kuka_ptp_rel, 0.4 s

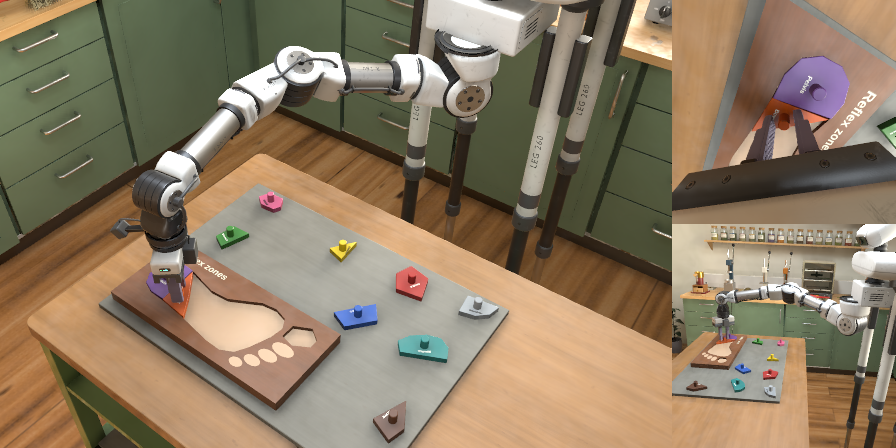R joints 41 105 -113 54 -64 80 58, 886 -193 55, 1 0 -100, -77 -64 0, 26. Torso joints 604. Base. Camera 1407 553 1000, -59 -44 -67, -60 80 1

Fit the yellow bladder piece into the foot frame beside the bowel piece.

PTP_REL {A1 0.63, A2 1.38, A3 1.09, A4 0.39, A5 1.02, A6 1.38, A7 -0.16}
GRIP(30.5)
